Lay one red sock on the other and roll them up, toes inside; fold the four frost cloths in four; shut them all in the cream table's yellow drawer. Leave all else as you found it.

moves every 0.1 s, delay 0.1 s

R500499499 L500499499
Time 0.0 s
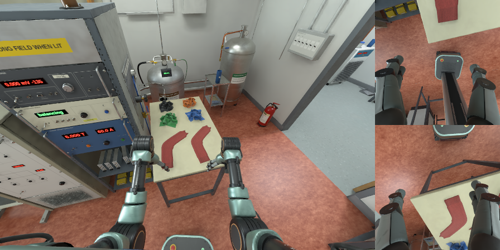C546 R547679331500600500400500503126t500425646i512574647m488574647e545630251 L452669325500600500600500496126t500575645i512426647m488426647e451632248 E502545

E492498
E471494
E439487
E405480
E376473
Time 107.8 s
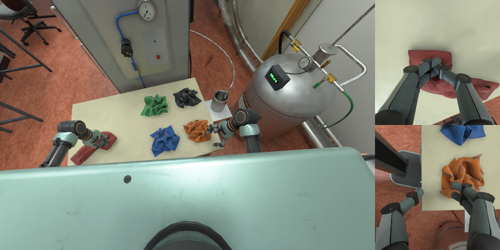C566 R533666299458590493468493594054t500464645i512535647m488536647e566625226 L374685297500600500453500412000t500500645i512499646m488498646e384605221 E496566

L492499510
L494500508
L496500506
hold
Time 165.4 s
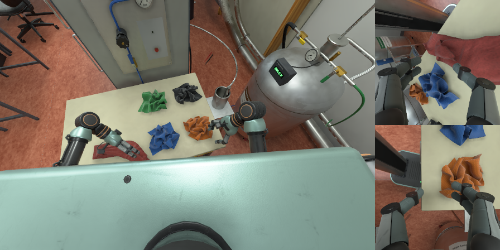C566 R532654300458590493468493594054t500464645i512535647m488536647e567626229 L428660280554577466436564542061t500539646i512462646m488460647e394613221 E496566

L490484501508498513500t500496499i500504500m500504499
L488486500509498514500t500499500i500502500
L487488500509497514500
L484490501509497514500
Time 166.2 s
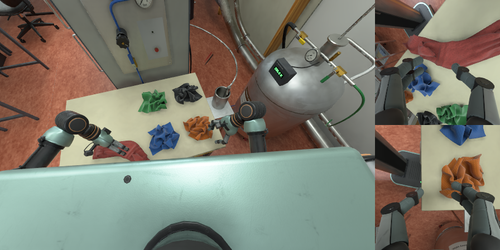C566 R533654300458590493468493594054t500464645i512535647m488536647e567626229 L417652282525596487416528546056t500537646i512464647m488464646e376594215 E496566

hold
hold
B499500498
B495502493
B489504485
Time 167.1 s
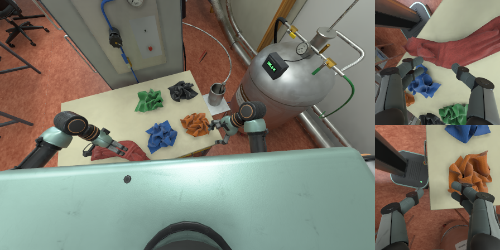C566 R532654299458590492468493594054t500464645i512535647m488536647e567626228 L416652281523597488415526547056t500537646i512464647m488464646e373591214 E496566

B459517444
B455518438
B451520433
B447522427
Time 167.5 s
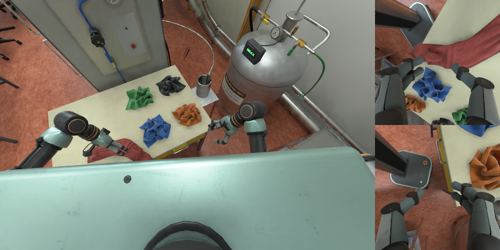C566 R532654299458590492468493594054t500464645i512535647m488536647e567626229 L415652282523597488415526547056t500537646i512464647m488464646e373591214 E496566

B443525421
B442526419
B439527415
B437527413
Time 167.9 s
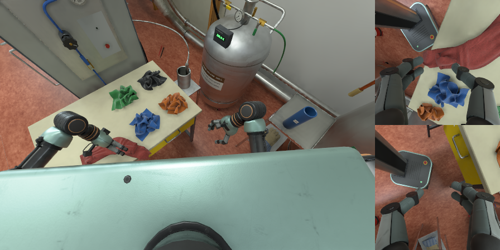C566 R532654299458590493468493594054t500464645i512535647m488536647e567626229 L415652282523597488415526547056t500537646i512464647m488464646e373591215 E496566

B437527411
B437527412
B437528413
B437528413
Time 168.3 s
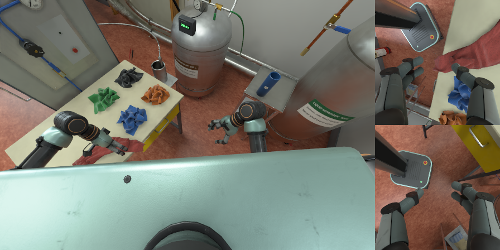C566 R532654300458590493468493594054t500464645i512535647m488536647e567626230 L415652282523597488415526547056t500537646i512464647m488464646e373592215 E496566

B439527414
B442525418
B445523424
B447522428
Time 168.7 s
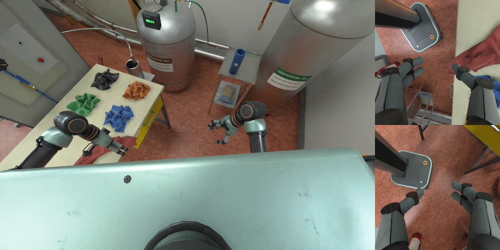C566 R532653300458590493468493594054t500464645i512535647m488536647e567626230 L416652282523597488415526547056t500537646i512464647m488464646e374592216 E496566

B451521433
B456519438
B461516445
B465513452
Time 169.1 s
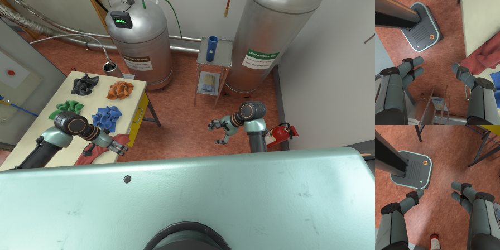C566 R532654300458590493468493594054t500464645i512535647m488536647e567626230 L415652282523597488415526547056t500537646i512464647m488464646e374592216 E496566

B470511460
R501500500 B477509468
B483507476
B489504484
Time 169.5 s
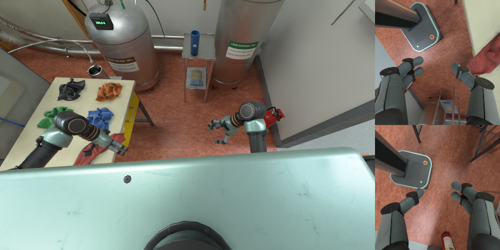C566 R532653300458590493468493594054t500464645i512535647m488536647e567626230 L416652282523597488415526547056t500537646i512464647m488464646e374592216 E496566

B495502493
hold
hold
hold
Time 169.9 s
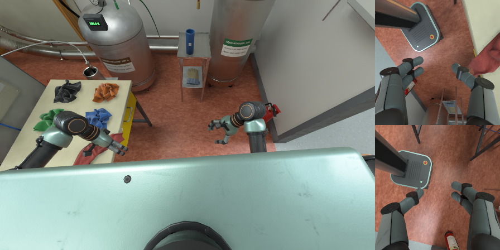C566 R532654300458590493468493594054t500464645i512535647m488536647e567626229 L416652282523597488415526547056t500537646i512464647m488464646e374591215 E496566

hold
hold
E501500
E515498
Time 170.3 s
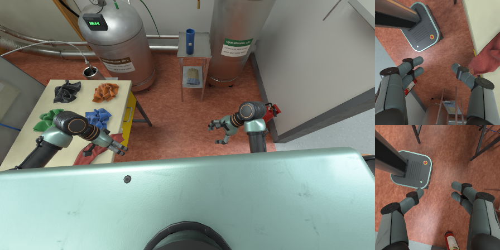C566 R532654300458590493468493594054t500464645i512535647m488536647e567626229 L416652282523597488415526547056t500537646i512464647m488464646e374591215 E496566

E544494
E579489
E610485
E627483
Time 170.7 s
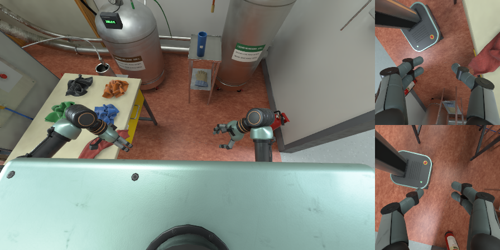C565 R541654294457590498481493598054t500464645i512535647m488536647e566626220 L423653292521597485422526557056t500537646i512464647m488464646e373592231 E504565

E625483
E606486
E571490
hold
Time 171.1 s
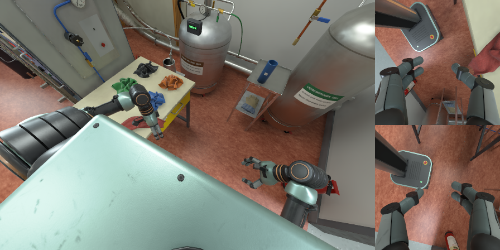C561 R567655264462590519530493595054t500464645i512535647m488536647e553627187 L463654319511597476460526588056t500537646i512464647m488464646e390593290 E533561

hold
hold
hold
hold
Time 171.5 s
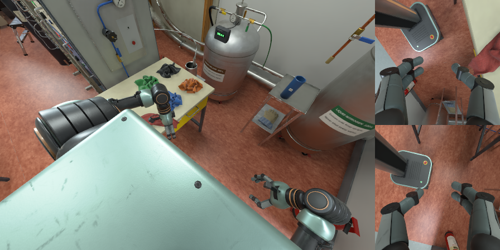C560 R571656254465590524543493590054t500464645i512535647m488536647e548628179 L475654323508597475471526592056t500537646i512464647m488464646e399594303 E540560

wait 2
B493501500
B481503500
B469505500
B469505500
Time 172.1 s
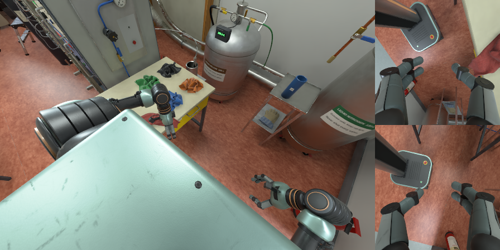C561 R571656253464590524543493590054t500464645i512535647m488536647e546628178 L475655322508596475471526592056t500537646i512464647m488464646e397593302 E540560

B480503500
hold
hold
hold
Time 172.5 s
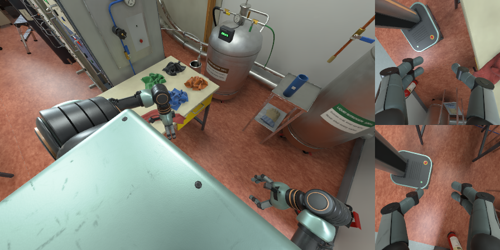C560 R573655255465591525543492590054t500464645i512535647m488536647e550628182 L477654324509597476472526592056t500537646i512464647m488464646e402594306 E540560

hold
hold
hold
hold
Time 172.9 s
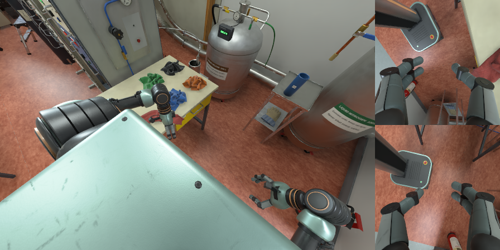C560 R571656254464590524543493590054t500464645i512535647m488536647e547628179 L475654322508597475471526592056t500537646i512464647m488464646e398593303 E540560

hold
hold
hold
L498500502499496500500t500498500i500501500
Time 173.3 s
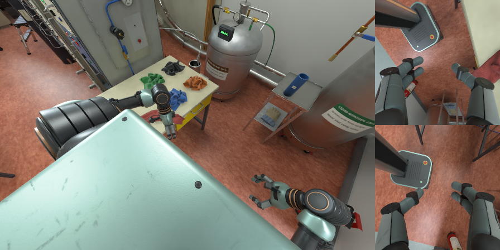C560 R571656254465590524543493590054t500464645i512535647m488536647e547628179 L475654323508597475472526592056t500537646i512464647m488464646e399594303 E540560

L496500504497491501500t500494499i500504500m500504500
L495501508495486502500t500498499i500502500m500502500
L495502510495484502500t500494499i500505499m500505500
L495503512494482502500t500502500i500499500m500500501
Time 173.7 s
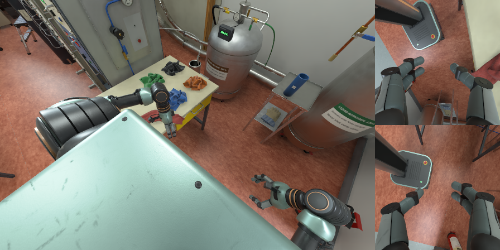C560 R572656254465590524543493590054t500464645i512535647m488536647e548628180 L474655325510596472461529588050t500533645i512467647m488466646e398591306 E540560

L495503511494482502500i500499500
L495502511494482502500
L494502510494482502500
L494502510494482502500
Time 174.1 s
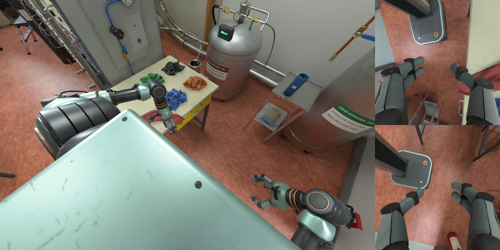C560 R571656254465590524543493590054t500464645i512535647m488536647e547628179 L472656330514593467440534572051t500535645i512467646m488466647e397586309 E540560

L494503511494482503500
L494503511495482503500
L494502510495483502500
L494502510494483502500
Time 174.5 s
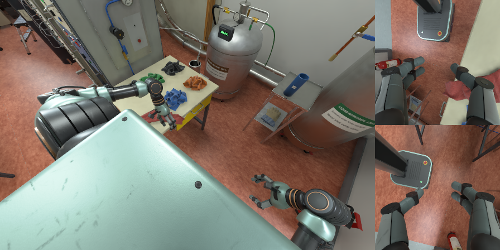C560 R572656254465590524543493590054t500464645i512535647m488536647e548628179 L470658335520591464422537551052t500535645i512467646m488466647e396583311 E540560

L494502511494482502500
L495502511494482502500
L494502510494482502500
L495502510494482502500
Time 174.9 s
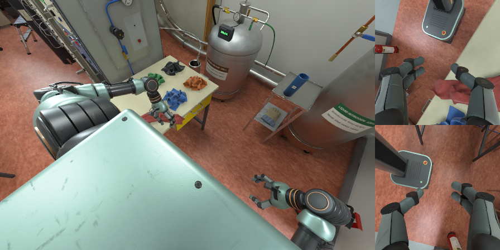C560 R572656254465590524543493590054t500464645i512535647m488536647e548628179 L468659339527589462412538527052t500535645i512467646m488466647e396580312 E540560

L494502510495482502500
L495502511495482502500
L494502510494482503500
L495503510494482502500
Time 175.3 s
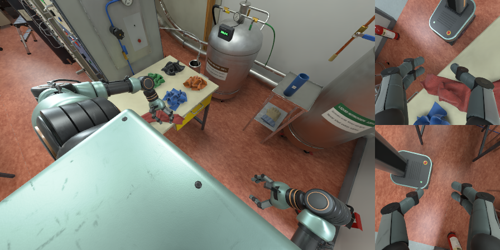C560 R572656254465590524543493590054t500464645i512535647m488536647e548628179 L466660344534586463407537500052t500535645i512466646m488466647e395578313 E540560

L495502510494483502500
L494502510494483502500
L494502510494482503500
L494502510495482503500
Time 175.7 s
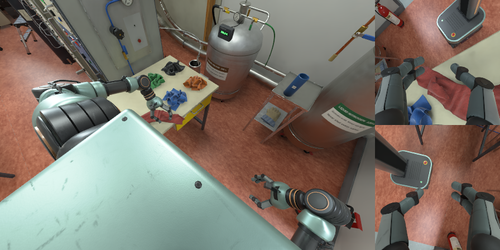C560 R572656254465590524543493590054t500464645i512535647m488536647e548628179 L464661349541584464409533474052t500535645i512466646m488466647e396579313 E540560

L495502510495482502500
L494502510494482502500
L494502509494482502500
L495502510494482503500
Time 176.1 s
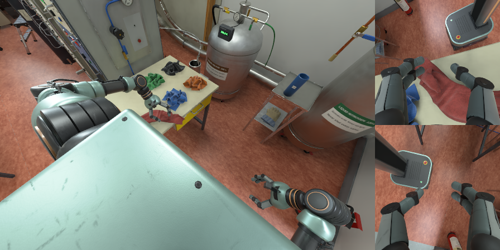C560 R572656254465590524543493590054t500464645i512535647m488536647e548628179 L461663354547583468418526449052t500535645i512466646m488466647e395578313 E540560

L495502510495482503500
L495502510494482502500
L494502510494482502500
L495502510494482502500
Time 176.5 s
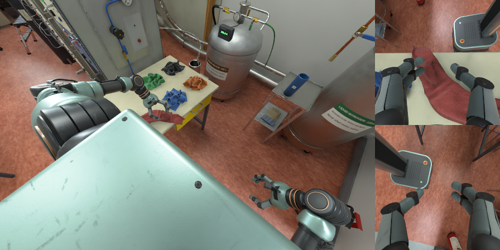C560 R572656254465590524543493590054t500464645i512535647m488536647e548628179 L459664359551582474433518428052t500535645i512466646m488466647e395578313 E540560

L495502510495482502500
L495502510495482502500
L495501509495483503500
L495502510494482503500
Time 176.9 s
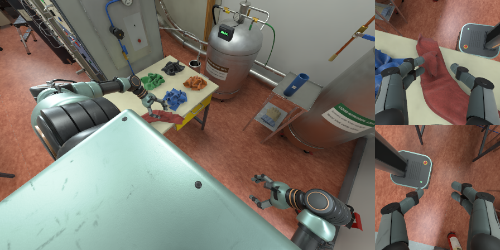C560 R572656254465590524543493590054t500464645i512535647m488536647e548628179 L457665363555581480454510412052t500535645i512466646m488466647e395578312 E540560

L495502510494483502500
L496501508496486501500
L498500504497490501500
L499499501
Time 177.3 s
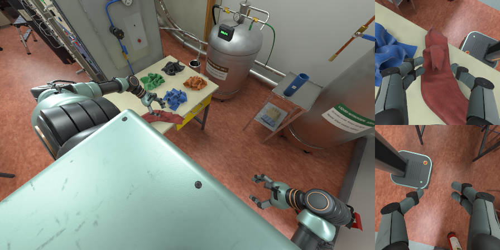C560 R572656254465590524543493590054t500464645i512535647m488536647e548628179 L455666368556582487475501403052t500535645i512466646m488466647e395579312 E540560

hold
hold
hold
L502501499501500504500
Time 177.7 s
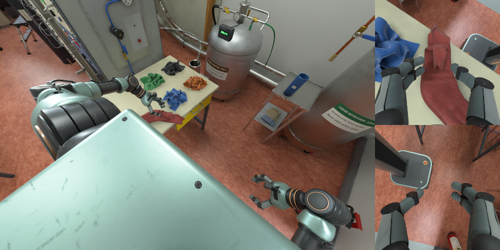C560 R572656254465590524543493590054t500464645i512535647m488536647e548628179 L455666369556582488479500402052t500535645i512466646m488466647e395578312 E540560

L504503498502501508500
L505505497503501512500
L506506496504501515500
L507506497504501516500
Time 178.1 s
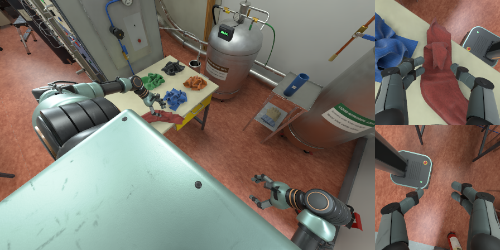C560 R572656254465590524543493590054t500464645i512535647m488536647e548628179 L456669368546588490479500402052t500535645i512466646m488466647e396579312 E540560

L507506498504501516500
L506507498504501516500
L506507497504501516500
L505505498504501513500
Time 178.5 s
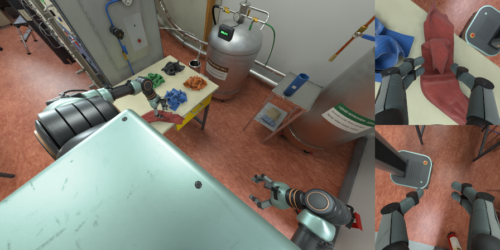C560 R572656254465590524543493590054t500464645i512535647m488536647e548628179 L458672367525597494477500403052t500535645i512466646m488466647e399588310 E540560

L504503498503501509500
hold
L500500499500500502500
hold
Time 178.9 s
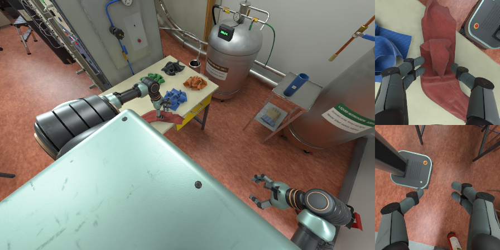C560 R571656254465590524543493590054t500464645i512535647m488536647e547628179 L459674367514599497476500403052t500535645i512466646m488466647e404596308 E540560

hold
Lt500496500i500504500m500505499
Li500505500m500506499
Lt500496500
Lt500496500i500505500m500505500
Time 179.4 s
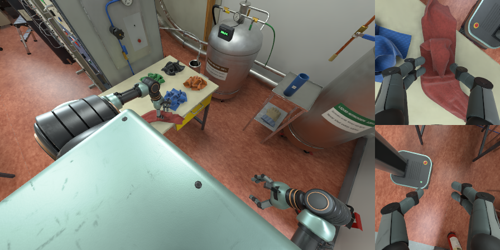C560 R571656254465590524543493590054t500464645i512535647m488536647e547628179 L459674367513599496476499403046t500533645i512469646m488470646e404596308 E540560

Lt500496500i500505500m500504500
Lt500496500i500505500m500504500
Lt500496500i500504500m500504500
Lt500496500i500504500m500504500
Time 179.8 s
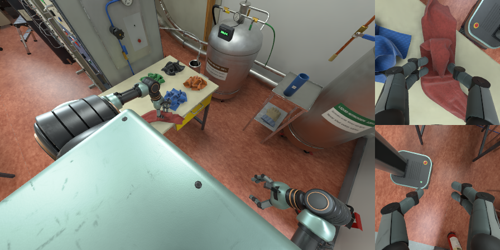C560 R571656254465590524543493590054t500464645i512535647m488536647e548628179 L459674367513599496476499403036t500528645i512475646m488475646e404596308 E540560

Lt500496500i500504500m500504500
Lt500496500i500504500m500504500
Lt500496500i500504500m500504500
Lt500496500i500504500m500504500
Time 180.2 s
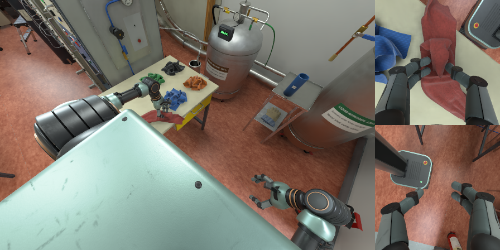C560 R571656254465590524543493590054t500464645i512535647m488536647e547628179 L459674367513599496476499403027t500523645i512479646m488479646e404596308 E540560

Lt500496500i500504500m500504500
Lt500496500i500504500m500504500
Lt500496500i500504500m500504500
Lt500496500i500504500m500504500
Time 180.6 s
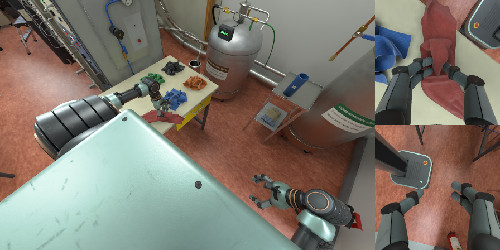C560 R571656254465590524543493590054t500464645i512535647m488536647e547628179 L459674367513599496476499403018t500518645i512484646m488484646e404596308 E540560

Lt500496500i500504500m500504500
Lt500496500i500504500m500504500
Lt500496500i500505500m500504500
Lt500496500i500505500m500504500
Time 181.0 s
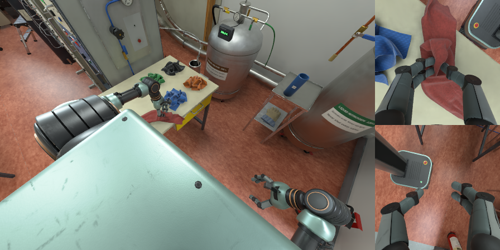C560 R571656254465590524543493590054t500464645i512535647m488536647e547628179 L459674367513599496476499403009t500514645i512488646m488488646e404596308 E540560

Lt500496500i500505500m500504500
Lt500496500i500505500m500504500
Lt500496500i500505500m500504500
Lt500495500i500506500m500505500
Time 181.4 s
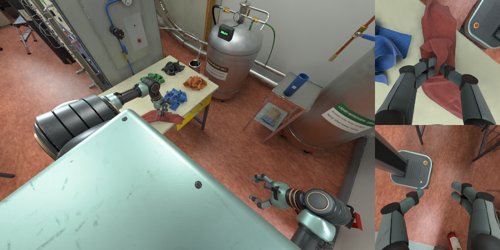C560 R571656254465590524543493590054t500464645i512535647m488536647e547628179 L459674367513599496476499403000t500509646i512493647m488493647e404596308 E540560

Lt500495500i500507499m500505500
Lt500499500m500506500
Lt500492496i500508496m500506497
Lt500482491i500516492m500513493
Lt500474485i500522488m500519489
Lt500473485i500523488m500520489
hold
Lt500474485
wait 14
L500500498
hold
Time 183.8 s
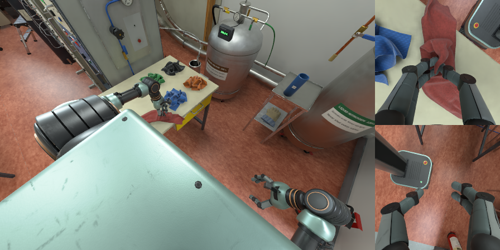C560 R571656254465590524543493590054t500464645i512535647m488536647e547628179 L459674367513599496476499403000t500507646i512495648m488496647e404596308 E540560

L500499499
hold
hold
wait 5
L502495498502500504500
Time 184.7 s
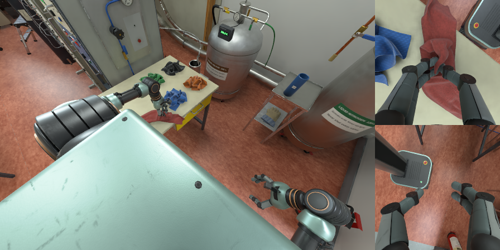C560 R571656254465590524543493590054t500464645i512535647m488536647e547628179 L459674367513599496476499403000t500507646i512495648m488496647e404596308 E540560

L505492498503500509500
L509488497504500514500
L511487497504500516500
L511487497504500518500
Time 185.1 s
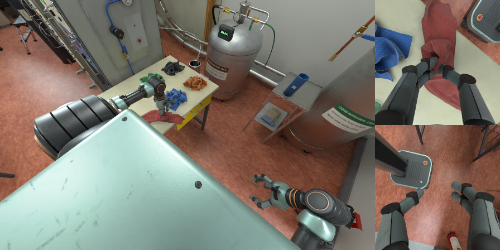C560 R572656254465590524543493590054t500464645i512535647m488536647e548628179 L461671367500600500476500403000t500507646i512495648m488496647e408601307 E540560

L511490497504500518500
L512493497505500518500
L512495496505500518500
L512496496505500519500
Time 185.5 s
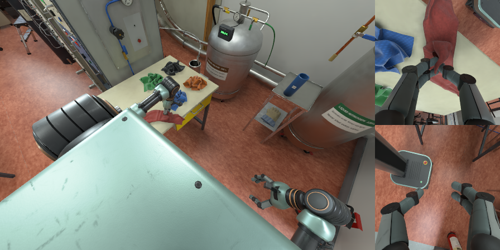C560 R571656254465590524543493590054t500464645i512535647m488536647e547628179 L465668366475597506476500403000t500507646i512495648m488496647e424614304 E540560

L512497496505500519500
L513498496505500519500
L513498495505500518500
L513498495505500519500
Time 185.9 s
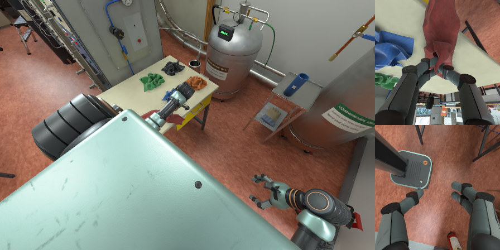C560 R571656254465590524543493590054t500464645i512535647m488536647e547628179 L470667365451587512476500403000t500507646i512495648m488496647e445623298 E540560

L512499496505500519500
L514502496505500519500
L514504496505500518500
L515507496505500518500
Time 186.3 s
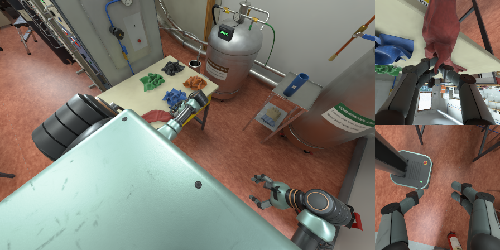C560 R571656254465590524543493590054t500464645i512535647m488536647e547628179 L475667364431570516477500403000t500507646i512495648m488496647e463625292 E540560

L514510496505500518500
L514511496504501517500
L513512496504501515500
L513513496503500512500
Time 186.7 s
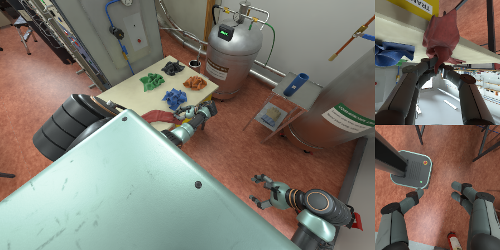C560 R571656254465590524543493590054t500464645i512535647m488536647e547628179 L481671362416550520476499403000t500507646i512495648m488496647e477623292 E540560

L511514497503500509500
L508511498502500506500
L505508497501500504500
L502504498
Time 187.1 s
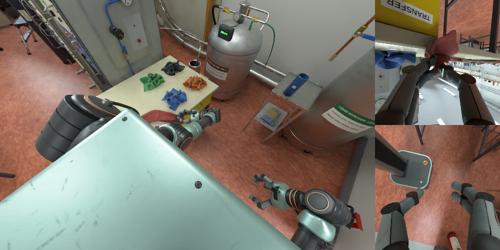C560 R571656254465590524543493590054t500464645i512535647m488536647e547628179 L485676361410538522476500403000t500507646i512495648m488496646e487617297 E540560

hold
L499500499500500500500
hold
L499499500
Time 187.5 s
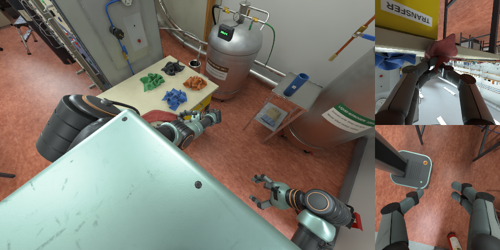C560 R571656254465590524543493590054t500464645i512535647m488536647e547628179 L485677361410537522476500403000t500507646i512495648m488496646e489615299 E540560

hold
hold
L499499499
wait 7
Lt500475485m500518490
Lt500487492i500510493m500506495
Lt500513499i500485499m500483500
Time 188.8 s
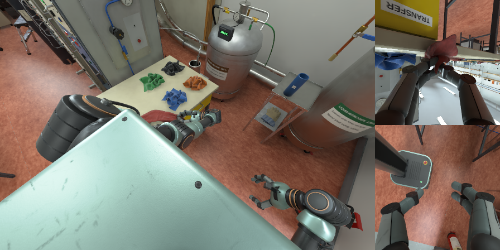C560 R571656254465590524543493590054t500464645i512535647m488536647e547628179 L485677361410537522476500403000t500508646i512495648m488496646e489615299 E540560

Lt500525500i500469499m500470501
Lt500534501i500469500m500470502
Li500477499m500476500
Lt500512499i500489499m500488499
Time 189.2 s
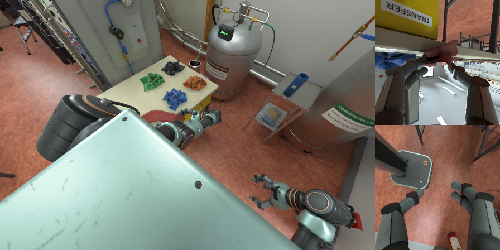C560 R571656254465590524543493590054t500464645i512535647m488536647e547628179 L485677361410537522476500403048t500534646i512468647m488469647e489615299 E540560

Lt500503500
hold
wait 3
L499500499
hold
